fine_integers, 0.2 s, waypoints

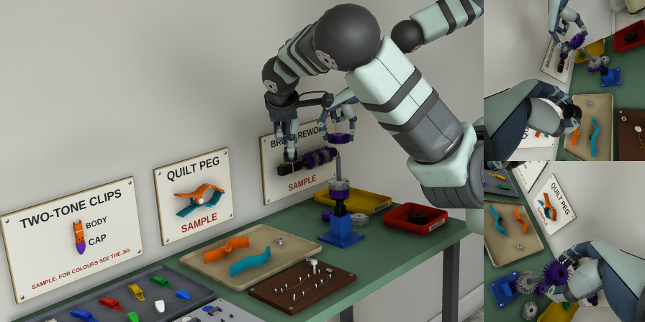R 502 -8 258, 1 0 -100, 94 33 1, 44, tips 12 10 104, 20 66 105, 5 67 105, -8 35 50. L 465 186 275, 0 0 -100, -72 70 0, 22, tips 13 -22 104, 20 -56 106, 5 -57 105, -8 -36 47. Base. Camera -406 1071 641, 72 -62 -29, -67 -74 -8
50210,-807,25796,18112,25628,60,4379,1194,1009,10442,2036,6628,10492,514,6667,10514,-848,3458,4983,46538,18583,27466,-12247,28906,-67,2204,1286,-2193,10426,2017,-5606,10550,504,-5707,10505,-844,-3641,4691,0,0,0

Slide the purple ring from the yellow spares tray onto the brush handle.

50210,-807,24796,17958,25711,-4,2882,1287,1635,10359,1993,6410,10445,514,6355,10489,-846,3460,4974,46537,18524,27444,-12375,28831,-34,743,1288,-3095,10227,1903,-5142,10434,501,-5228,10362,-842,-3553,4686,-27,17,-4
